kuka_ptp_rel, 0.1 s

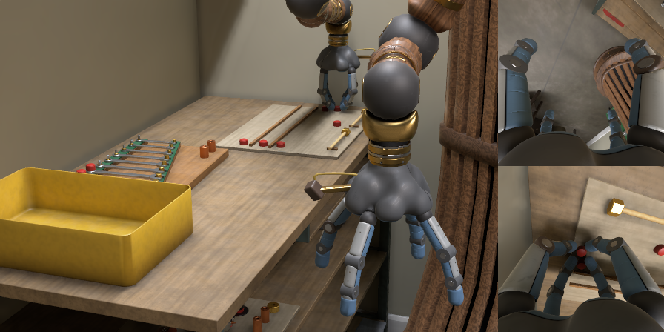R joints 80 38 68 65 -35 -82 -148, -188 -825 33, 0 0 -100, 98 18 0, 30, tips 0 -25 179, 25 0 179, 0 25 178, -25 0 179. L joints -69 36 113 113 -33 -96 64, 477 328 105, 0 0 -100, 44 -90 0, 195, tips 0 110 179, 110 0 179, 0 -110 179, -110 0 179. Torso joints 591. Base. Camera 1157 1236 653, -43 -85 -32, -89 46 -2

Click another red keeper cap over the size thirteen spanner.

R: PTP_REL {A1 0.08, A2 0.02, A3 -0.10, A4 -0.21, A5 -0.15, A6 0.01, A7 0.10}
R: GRIP(29.9)
